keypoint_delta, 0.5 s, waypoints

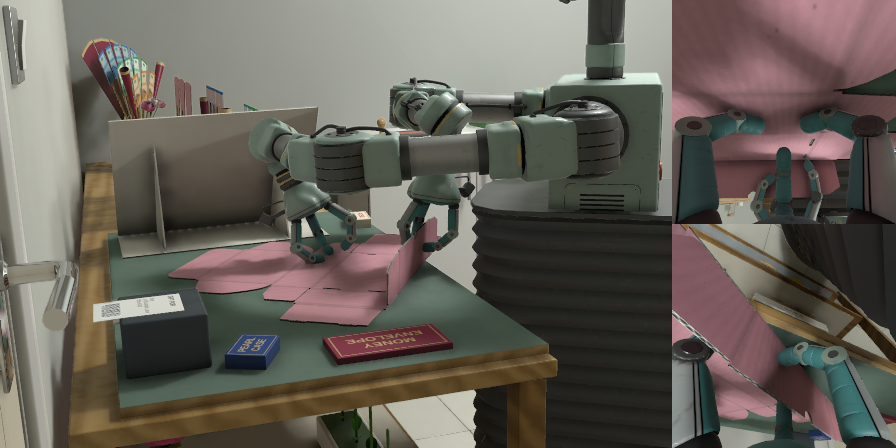R 143 399 1469, -18 98 -9, 19 -5 -98, 45, tips 0 -60 147, 1 1 133, -26 15 133. L -22 417 1528, 42 90 -14, -14 21 97, 42, tips 0 28 131, 24 -17 131, -26 -15 132. Base. Camera 439, -1 23 97, 100 4 0

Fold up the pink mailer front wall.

R496502501504500487498501514t500517501i482490480m520489487 L501511500502500501503496491t500506505i504504504m500500500 B500500500
